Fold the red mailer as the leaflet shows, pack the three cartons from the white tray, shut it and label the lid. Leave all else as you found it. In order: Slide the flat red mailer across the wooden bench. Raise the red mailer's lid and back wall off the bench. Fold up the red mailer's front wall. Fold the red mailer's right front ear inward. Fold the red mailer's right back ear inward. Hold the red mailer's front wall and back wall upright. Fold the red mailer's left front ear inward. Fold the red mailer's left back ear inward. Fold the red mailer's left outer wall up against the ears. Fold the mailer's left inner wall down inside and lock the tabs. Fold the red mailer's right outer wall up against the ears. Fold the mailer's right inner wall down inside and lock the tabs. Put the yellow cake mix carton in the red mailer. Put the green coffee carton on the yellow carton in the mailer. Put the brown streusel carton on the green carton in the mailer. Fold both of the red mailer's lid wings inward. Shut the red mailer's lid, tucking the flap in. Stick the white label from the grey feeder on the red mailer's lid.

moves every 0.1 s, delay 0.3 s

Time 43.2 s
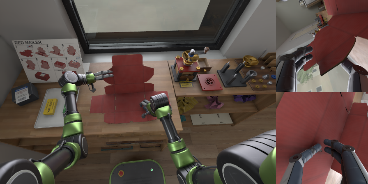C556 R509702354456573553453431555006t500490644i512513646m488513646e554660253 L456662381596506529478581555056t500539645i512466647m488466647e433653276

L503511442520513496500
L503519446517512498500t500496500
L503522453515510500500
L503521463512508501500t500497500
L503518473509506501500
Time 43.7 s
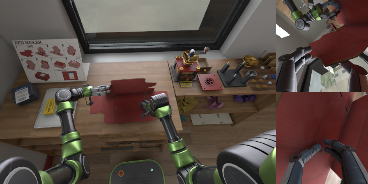C556 R509702354456573553453431555006t500490644i512513646m488513646e553660253 L457664358599494512495562578055t500537645i512465647m488465647e437658259

hold
L501504497500500500500
L500490517495497499500t500499501
L499479536489494499500t500497501i500502500m500502500
L498475552485491500500t500496499i500504499m500504499
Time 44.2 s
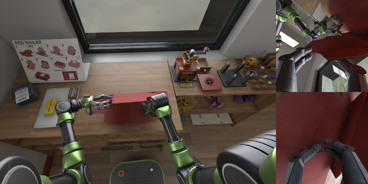C556 R509702354456573553453431555006t500490644i512513646m488513646e553660253 L458670347600494503500552585053t500535645i512465647m488465647e439659252

L498479559483489501500t500491498i500508499m500508499
L498486560481488502500t500484495i500514497m500514497
L498491559480488502500t500480494i500517496m500517496
L499498555481488503500t500506502i500498501m500498501
L499504550482489504500t500511505i500495503m500495503
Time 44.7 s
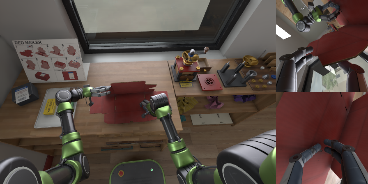C556 R509702354456573553453431555006t500489644i512513646m488513646e553660253 L457662367598496517490569572035t500525644i512473646m488473646e435657265

L500510543483490505500t500514505m500495502
L499512539483491505500i500498501m500499501
L499514533485492504500t500501500
L499515529487493503500t500497499
L499517524489493502500
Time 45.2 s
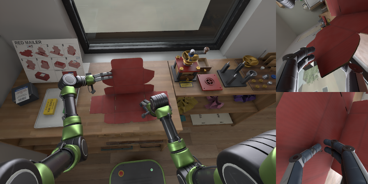C556 R509702354456573553453431555006t500489644i512513646m488513646e553660253 L456664388594508532477585548041t500531647i512474647m488473647e432651280

L496516520490494501500
L477511511492495501500
L454503501t500499500
L443497494
L446495490499500501500t500497500i500504500m500504500
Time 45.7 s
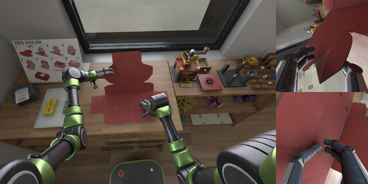C556 R509702354456573553453431555006t500490644i512513646m488513646e553660253 L453670398591516538471591530038t500528646i512474647m488473647e430647289

L461495480494499507500t500495500i500506500m500506500
L475493469487497514500t500495500m500506500
L487493453481495521500t500498499i500502499m500503499
L496493443478495524500t500490497i500508498m500508498
L508498447480496523500t500497499i500503499m500503499
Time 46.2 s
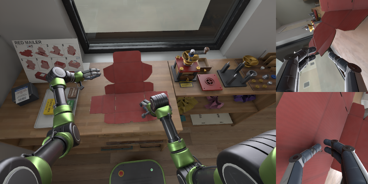C556 R509702354456573553453431555006t500489644i512513646m488513646e554660253 L433669392588526539464590523029t500524646i512478647m488478647e424646288

L522504459484497521500t500493498i500506498m500506498
L542513472488499520500t500503502i500497501m500497501
L559521481490501519500i500497501
L569528488491501518500
L572533493491501516500
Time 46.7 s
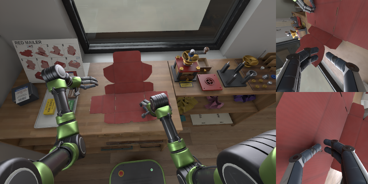C556 R509702354456573553453431555006t500489644i512513646m488513646e554660253 L437670372571563532435576497016t500517644i512484645m488484645e433653278

L569538500493502511500
L562543505495503504500
L545546507497503498500
L526547506499502495500
L511541504
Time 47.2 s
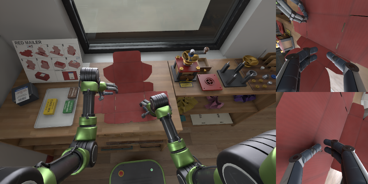C556 R509702354456572553453431555006t500489644i512513646m488513646e553660253 L466685369557579523420560491023t500521646i512480646m488480647e444654276

L503533501
L500524500500500499500
R500513498 L500519500
R500504498 L501517500t500504501
R500494498t500460505i500504501m500504501 L502515500t500508503
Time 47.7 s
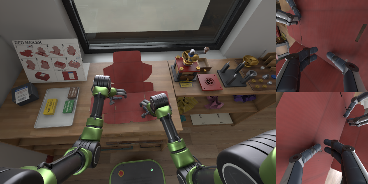C556 R509702354456573553453431555006t500489644i512513646m488513646e553660253 L473701371561577521423563491020t500518644i512480646m488480647e446654275

R501486498t500460503i500505500m500505500 L503513500t500513504
R501482494498501500500t500466502 Lt500517506
R491482477498511500500 Lt500521507
R477483455498522500500t500486500 Lt500525508
R463487441498526499500t500498500 Lt500527509
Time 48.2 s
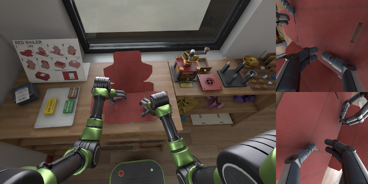C556 R509697353456573553453432555034t500466648i512517646m488517646e553660254 L472703371560577521423563491010t500508640i512480646m488480647e446654275

R455493438498523499500t500518499 Lt500529509
R447501443497516499500t500525498 Lt500531509
R443508451497509499500t500522497 Lt500533508
R448514468497504500500t500513497 Lt500534507
R458519484 Lt500535507
